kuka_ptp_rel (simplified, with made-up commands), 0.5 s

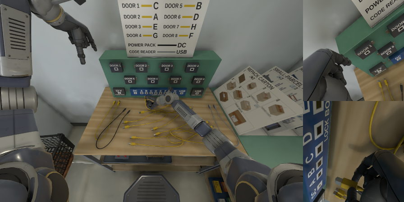R joints 17 46 -59 62 68 -48 131, 633 56 88, 41 91 -5, 9 -9 -99, 2, tips 18 34 107, 19 57 109, 7 45 62, -10 43 55, -22 42 51. L joints 39 98 -35 81 61 -115 27, 526 255 470, 0 0 -100, -100 0 0, 72, tips 15 12 123, 15 -106 124, 6 -44 74, -10 -41 67, -21 -39 60. Torso joints 607. Base. Head 0 48. Camera 113 1 646, 67 0 -74, 1 -100 0

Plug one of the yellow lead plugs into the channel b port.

R: PTP_REL {A1 -2.71, A2 0.54, A3 3.34, A4 -5.57, A5 4.85, A6 1.10, A7 -0.69}
R: GRIP(0.2)
L: PTP_REL {A1 0.01, A2 0.01, A3 0.03, A4 0.06, A5 0.02, A6 -0.05, A7 0.04}
